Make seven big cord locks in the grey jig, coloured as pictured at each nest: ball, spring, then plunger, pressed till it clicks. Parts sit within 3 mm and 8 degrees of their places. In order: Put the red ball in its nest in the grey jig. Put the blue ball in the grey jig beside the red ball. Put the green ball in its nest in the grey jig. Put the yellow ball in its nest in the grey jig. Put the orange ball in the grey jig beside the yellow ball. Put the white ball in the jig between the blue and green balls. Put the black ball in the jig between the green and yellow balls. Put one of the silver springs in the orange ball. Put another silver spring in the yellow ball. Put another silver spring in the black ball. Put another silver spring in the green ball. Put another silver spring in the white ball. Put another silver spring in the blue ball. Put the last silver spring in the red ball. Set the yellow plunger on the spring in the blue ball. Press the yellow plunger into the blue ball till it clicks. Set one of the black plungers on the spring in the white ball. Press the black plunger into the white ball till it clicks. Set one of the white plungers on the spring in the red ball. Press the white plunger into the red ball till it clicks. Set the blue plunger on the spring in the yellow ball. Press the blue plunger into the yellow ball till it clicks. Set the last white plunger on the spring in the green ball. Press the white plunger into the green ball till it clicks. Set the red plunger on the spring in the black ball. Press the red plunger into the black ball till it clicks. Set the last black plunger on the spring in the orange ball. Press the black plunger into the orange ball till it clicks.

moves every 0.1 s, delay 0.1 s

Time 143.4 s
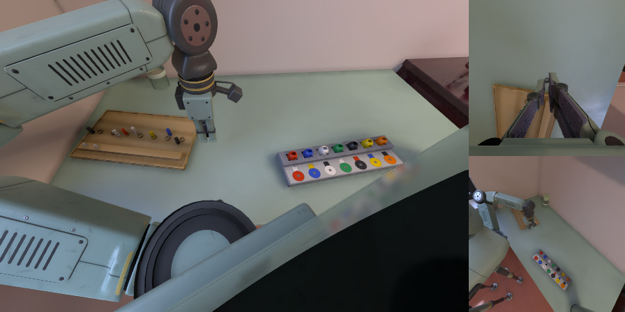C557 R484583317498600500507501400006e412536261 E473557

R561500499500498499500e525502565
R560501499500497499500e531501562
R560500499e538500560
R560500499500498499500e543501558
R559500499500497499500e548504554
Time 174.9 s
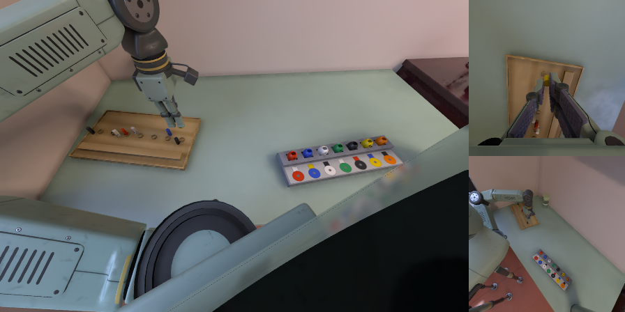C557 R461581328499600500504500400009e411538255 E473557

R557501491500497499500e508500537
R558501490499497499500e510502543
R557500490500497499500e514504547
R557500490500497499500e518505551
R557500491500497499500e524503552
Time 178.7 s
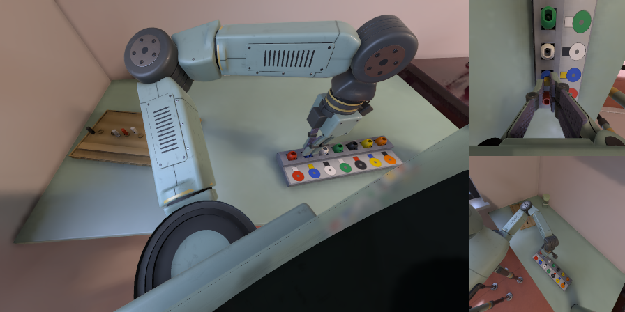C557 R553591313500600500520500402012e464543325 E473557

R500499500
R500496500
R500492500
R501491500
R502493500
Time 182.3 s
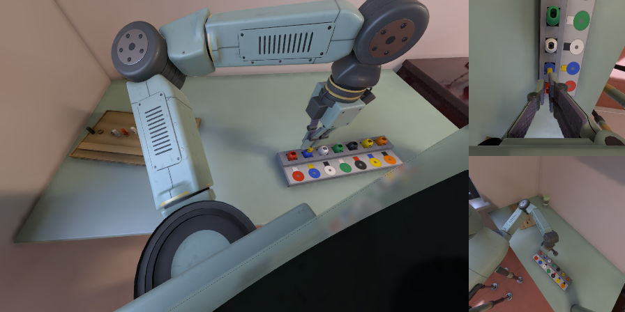C557 R548585313500600500525500403010e459540322 E473557

R448498507500492501500e453514479
R446500507500492501500
R446500508500492501500
R446500508500492500500e453503458
R446501507499492500500e455498451
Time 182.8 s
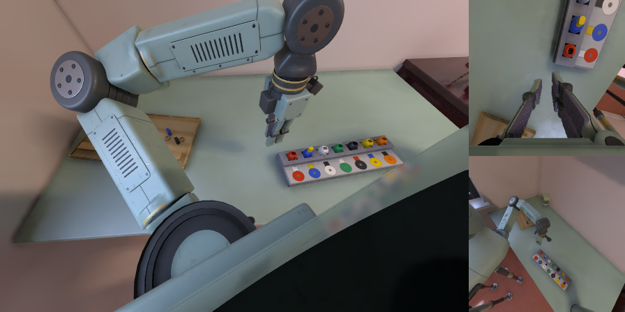C557 R522583317500600501538500408018e435547310 E473557

R445500507499492501500e459494446
R446500507500492501500e467499450
R446500508500492501500e471496446
R445500508500492501500e475500449
R446500507500492501500e481499451
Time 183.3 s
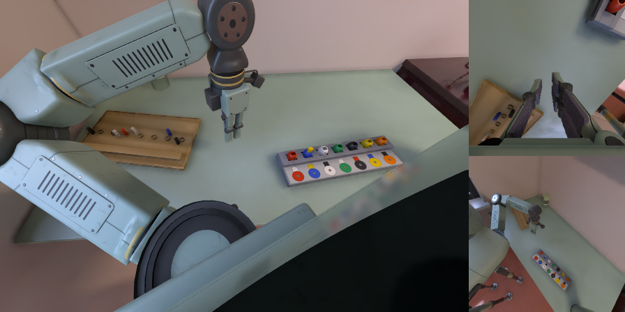C557 R493583320501600500551500414018e415547282 E473557

R446501508500491501500e485499453
R445504508500491501500e488502457
R447508508500492501500e492499460
R451515507500492501500e494501465
R459518506500492501500e494507475
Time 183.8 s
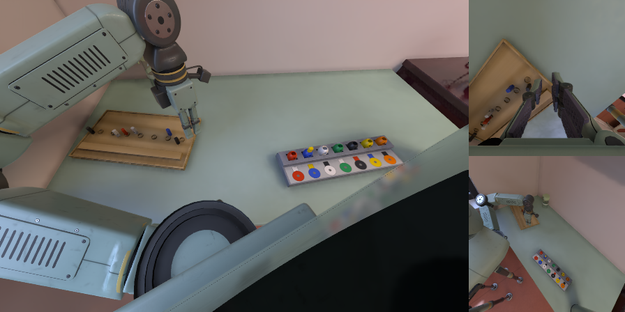C557 R465585324500600500564499423018e407547259 E473557

R470517505501494500500
R481512503501495500500
R492506501
R498502500500499501500
hold
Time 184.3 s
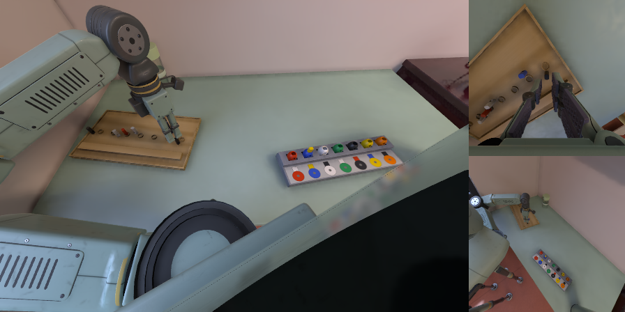C557 R451592326501600500571500430018e405551251 E473557

hold
R500505501
R501509501
R501513500
R500513500
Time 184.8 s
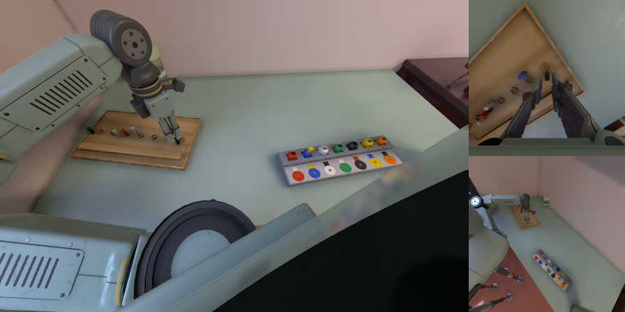C557 R451594326500600500571500430018e405551251 E473557

R500511500
R500508500
hold
hold
hold
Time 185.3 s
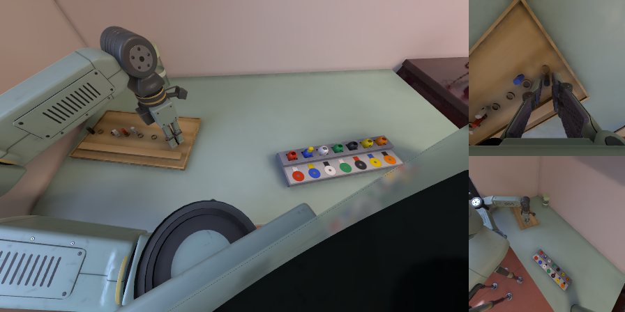C557 R451599326500600500571500430018e404554251 E473557

R500500500500500500482
hold
hold
hold
hold
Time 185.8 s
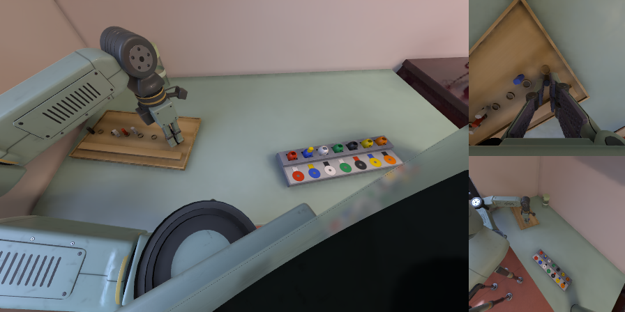C557 R451599326500600500571500430009e404554251 E473557

hold
hold
hold
hold
hold
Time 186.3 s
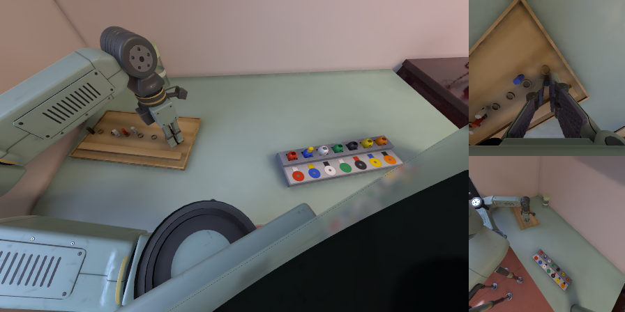C557 R451599326500600500571500430009e404554251 E473557

R500493500
R500484500
R501474500
R504468500500501500500
R513468499500503500500
R524471497500505500500
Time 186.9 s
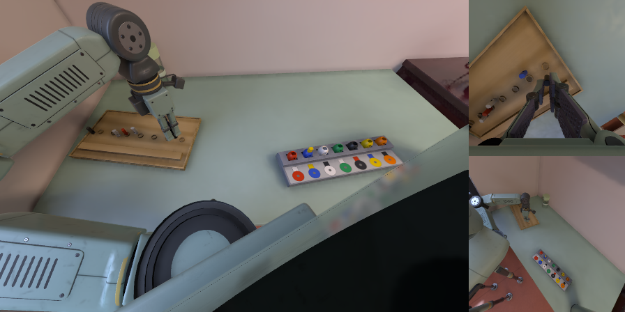C557 R452587326500600500571500429009e406547252 E473557

R537481496500507500500
R547491495499508500500
R554498495499508500500
R557500494500507499500
R558501494500507499500
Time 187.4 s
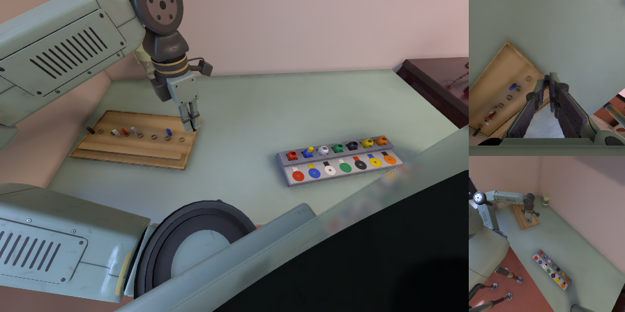C557 R472580324499600500562501422009e411540262 E473557

R558501494500508499500e517496546
R557501494500508499500e520501551
R557501495500508499500e524505556
R558500494500508499500e531500553
R557500494500508499500e536503553
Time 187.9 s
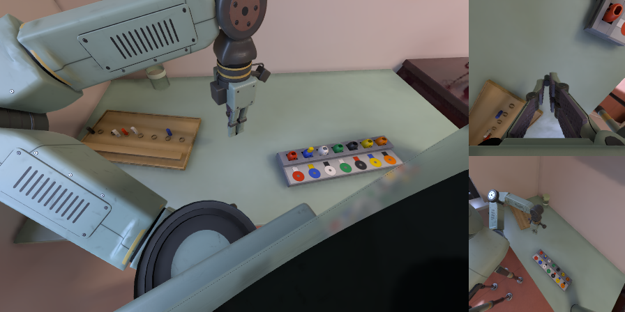C557 R502581321499600500550501414009e421536285 E473557

R557500494500507499500e541502550
R558500494500507499500e547506551
R559500494500508499500e551501543
R557501495500508499500e552496534
R556502494500508499500e555503533
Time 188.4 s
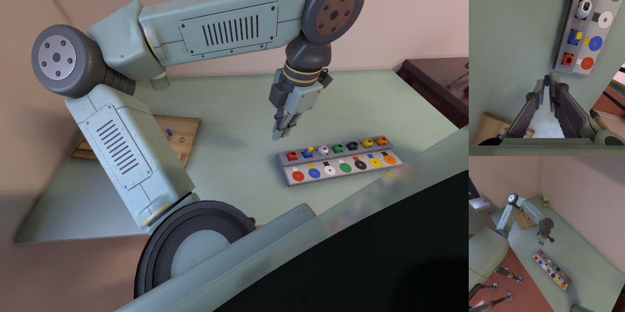C557 R532580318499600500538500407009e444537311 E473557

R557503494500508499500e557507531
R552506495500508499500
R543508496501507500500
R531507497501506499500
R519505499500504499500
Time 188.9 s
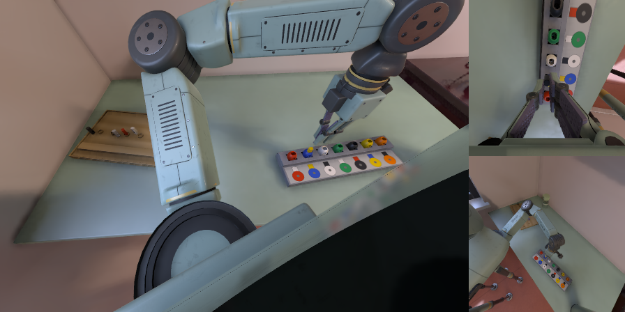C557 R559583315499600500525500403009e472537324 E473557

R508502500500502499500
hold
R500500500
hold
R500501501
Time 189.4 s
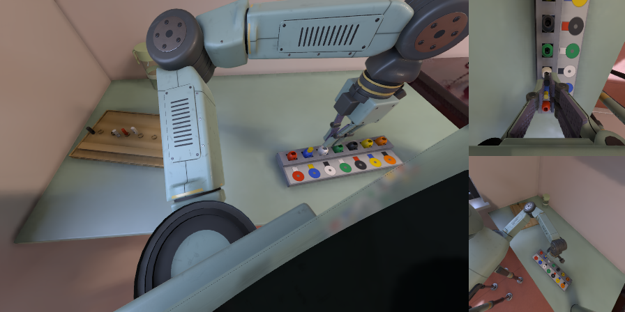C557 R565584315500600500521500402009e476537326 E473557

R499506501500501500500
R499512501
R500513501500501500500
R500510500
R500508500
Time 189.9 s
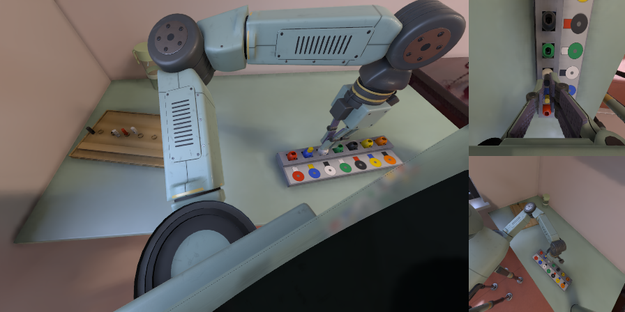C557 R565588315500600500520500402009e476539326 E473557

R500507500
R500507500
R500506500
hold
R500502500
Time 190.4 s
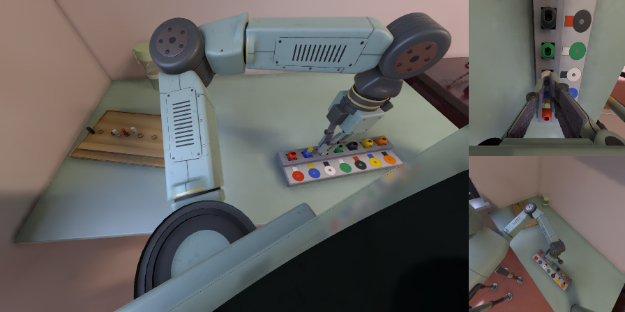C557 R565591315500600500520500402009e476540327 E473557

hold
hold
R500500500
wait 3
R500500500500500500510
R500500500500500500507
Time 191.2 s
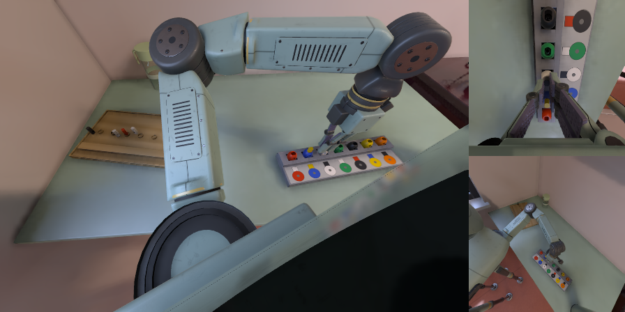C557 R565591315500600500520500402009e476540327 E473557

hold
hold
R500499500
R500496500
R501493500
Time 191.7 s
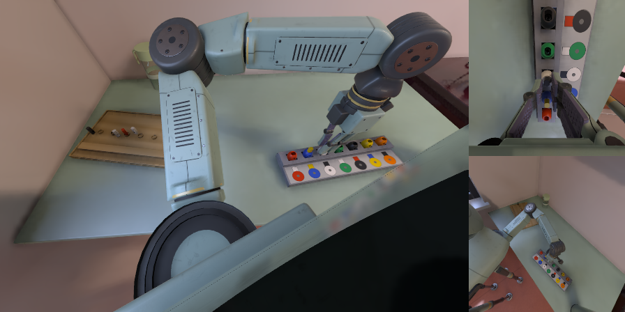C557 R565591315500600500520500402016e476540327 E473557

R502492501
R502494501
R502497500
hold
R500500500
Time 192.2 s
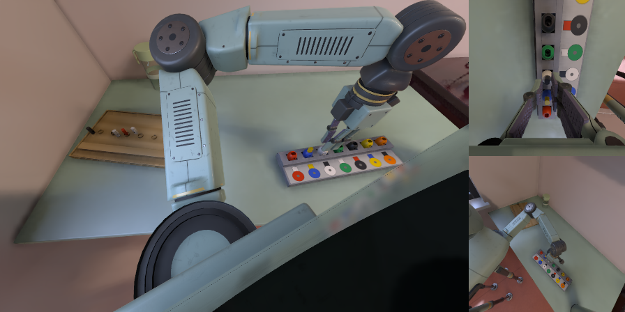C557 R566588315500600500520500402016e477539326 E473557

hold
hold
R500500500500500500484
hold
hold
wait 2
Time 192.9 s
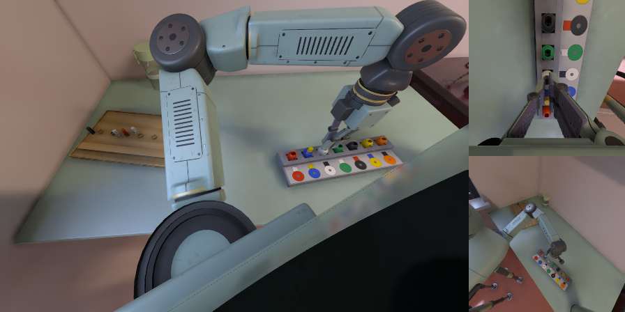C557 R565588315500600500520500402002e477539326 E473557

hold
hold
R500503500
R500507500
R500510500
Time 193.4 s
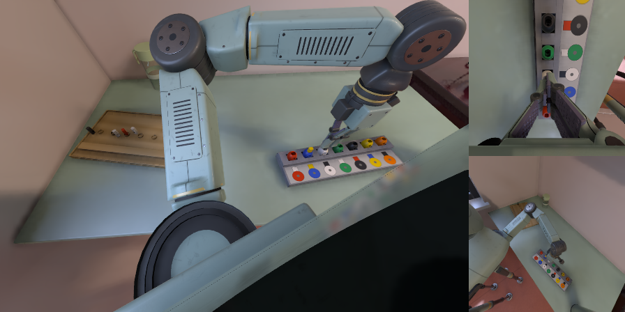C557 R565589315500600500520500402000e477539326 E473557

R499513500
R499517500
R499519501
R499521501
hold
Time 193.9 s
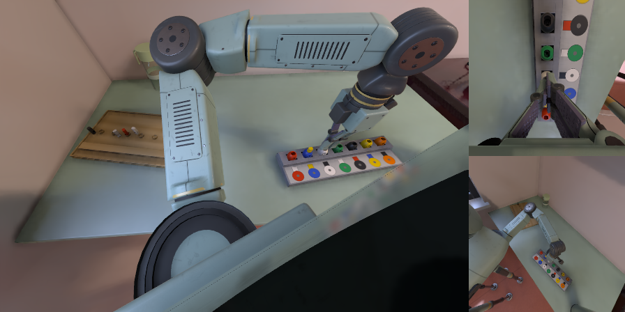C557 R566590315501600501520501402000e476540327 E473557

R499515501
R499508501
R499501501
R500494501
R500492500
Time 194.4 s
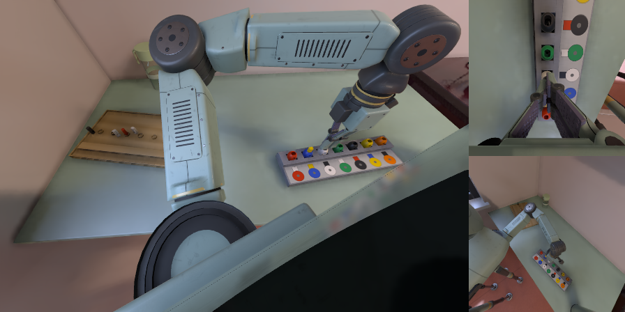C557 R565589315500600500520500402000e476539327 E473557

hold
hold
hold
R494496501500501500518
R487492502500503500500
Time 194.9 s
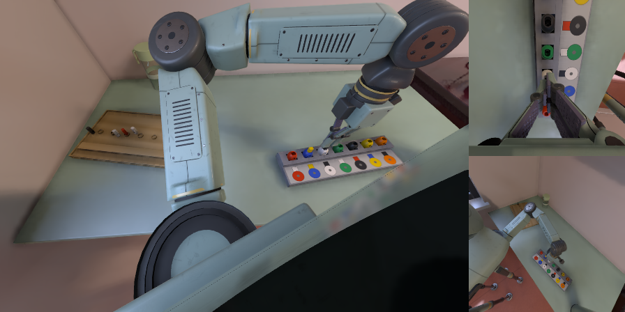C557 R565587315500600500520500402000e476538326 E473557

R475491504500505500500
R464492506500506500500
R453494508500506500500
R447498508500506500500
R444500509500506501500
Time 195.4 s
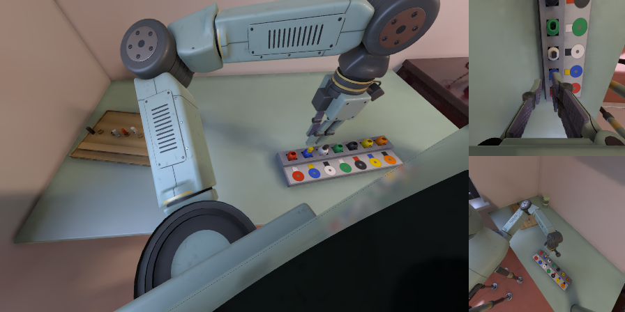C557 R551583317500600500511500401018e462540323 E473557

R444500509499506501500
R445500509499506501500e451510472
R444501509500507501500e450499461
R444500508500507501500e453498458
R446500508500506501500e458501457
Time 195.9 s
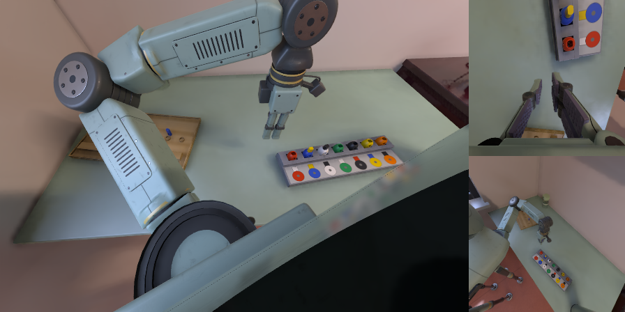C557 R521583322500600500500500400018e435547309 E473557

R445500509500506501500e462500454
R444500509500506501500e467497451
R444499509500506500500e471495449
R445500509500506500500e476499452
R444500509500507501500e481499455
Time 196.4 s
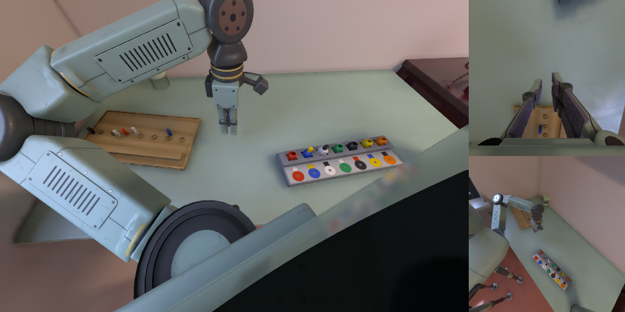C557 R493583326501600500489500401018e416547285 E473557

R444501509500507501500e485501459
R445500508500506501500e488498461
R444500509500506501500e491499465
R444500509500507501500e495495468
R444500509500507501500e497495471
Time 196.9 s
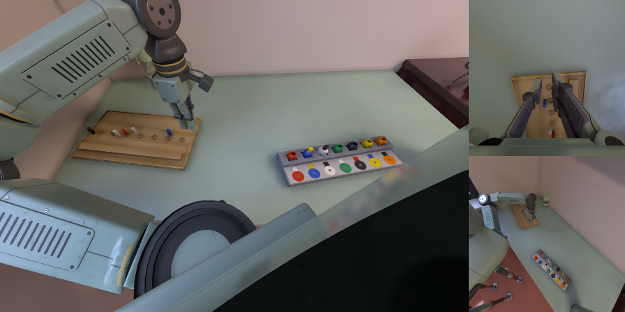C557 R464583330500600500478500403018e408547264 E473557

R446499509500506501500e496501479
R445500509500506501500e498500483
R445504509500506501500e499498485
R446508509501506501500e498503489
R451514509501507501500e496511494
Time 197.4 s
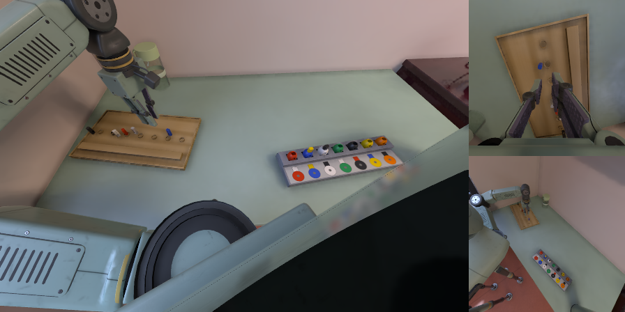C557 R435584335500600499467500406018e407546252 E473557

R457520508500507501500
R470518506500505501500
R482512504500504501500e499502498
R492506502e501496497
hold
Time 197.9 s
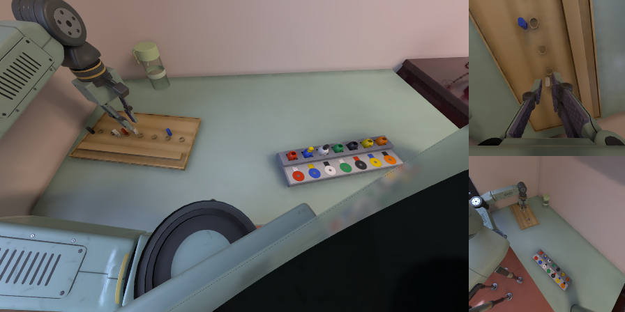C557 R416591338500600500457500410018e405551251 E473557

hold
hold
hold
R501504501
R501509501
R501513500
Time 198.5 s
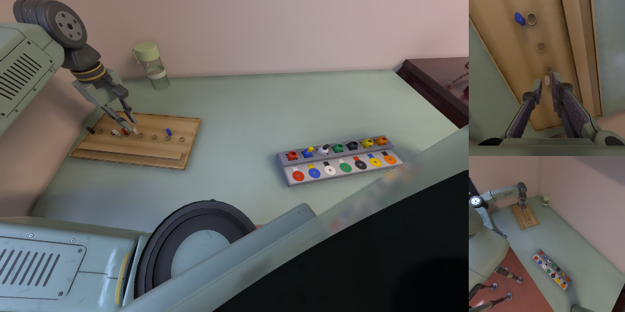C557 R415592338499600500457500410018e405551250 E473557

R500514499
R500511499
R500508500501499499500
hold
R500501500500500500500
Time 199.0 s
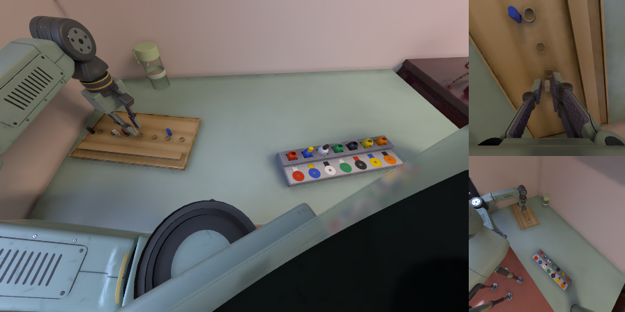C557 R415598338500600500457500410018e404554250 E473557

hold
hold
R500500500500500500482
hold
hold
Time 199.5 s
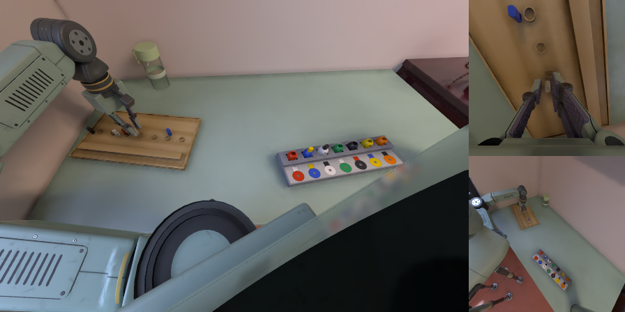C557 R415598338500600500457500410017e404554250 E473557

hold
hold
hold
hold
hold
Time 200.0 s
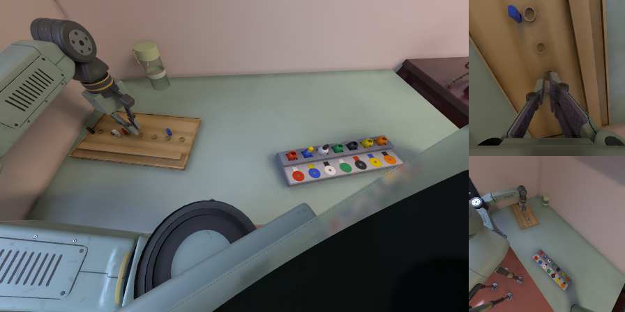C557 R415598338500600500457500410009e404554250 E473557

hold
hold
R500493500
R500484500
R501474500
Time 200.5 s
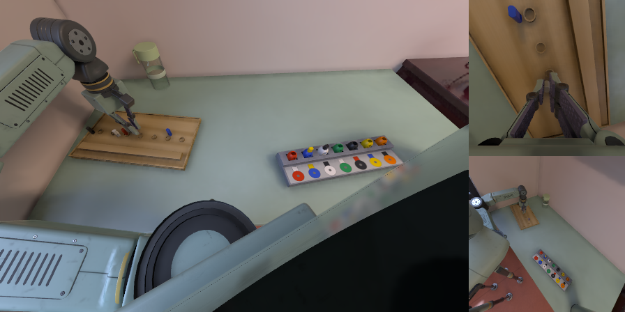C557 R415597338500600500457500410009e404553250 E473557

R503469499500499500500
R511467498500497500500
R522470496500495500500
R535479493500494500500
R545491490500493500500
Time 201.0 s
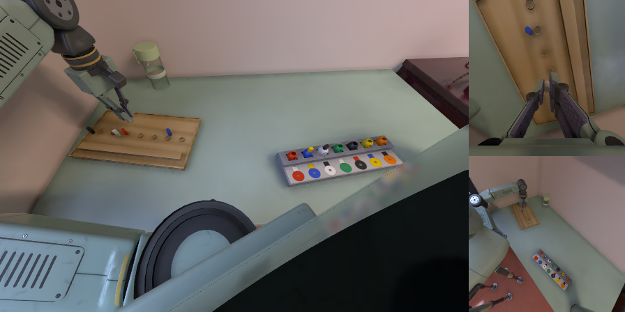C557 R420582337500600500461500408009e407545251 E473557

R551498489499493499500
R553500489499493499500
R554501489500493499500e507485503
R555501488500493499500e507485505
R554500488500493499500e502497515
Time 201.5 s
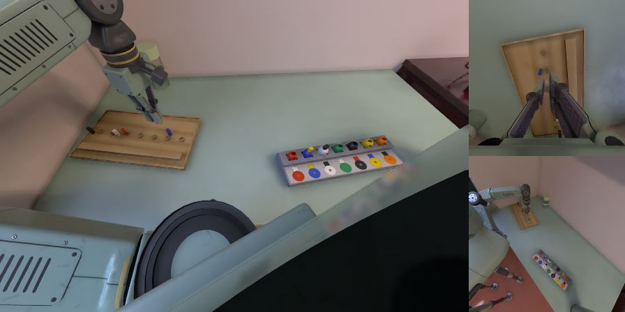C557 R446580332499600500472500404009e410538251 E473557

R554500488500493499500e503498520
R555501489500493499500e504500525
R554500488499493499500e505501530
R555500488500493499500e506505538
R554500489500493499500e510499537
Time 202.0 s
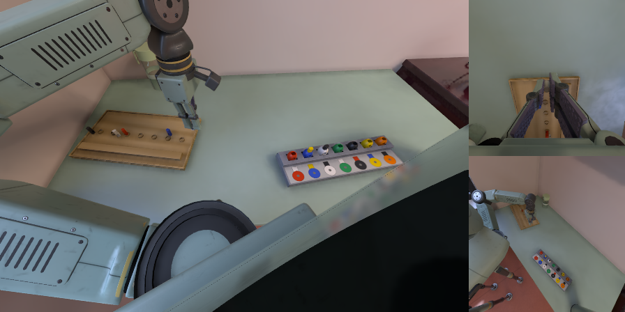C557 R474580326499600500485500401009e412536262 E473557

R554501489500493499500e515498541
R555500488500493499500e518499545
R555500489500493499500e523499548
R553500489499493499500e527502550
R554500489499493499500e533506553
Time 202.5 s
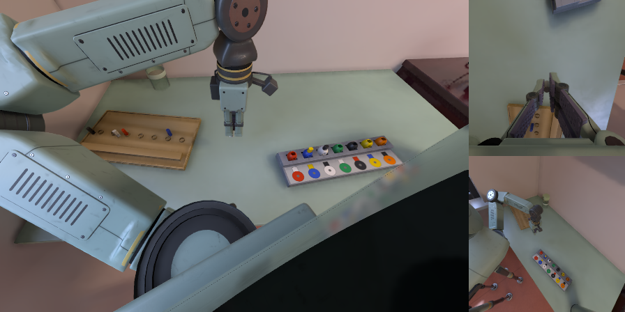C557 R505580319499600500499500400009e424535289 E473557

R554501489500493499500e538505551
R554502488500493499500e543501546
R552503489500493499500e545502542
R548506490500493499500e545504537
R541508492500493500500e540507531
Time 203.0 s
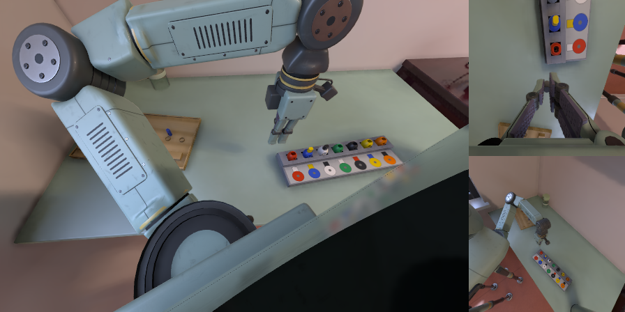C557 R530581314500600500510500400009e441536309 E473557

R530507494500494499500e530505520
R518505496500496499500e516501509
R508502498e507499503
hold
hold
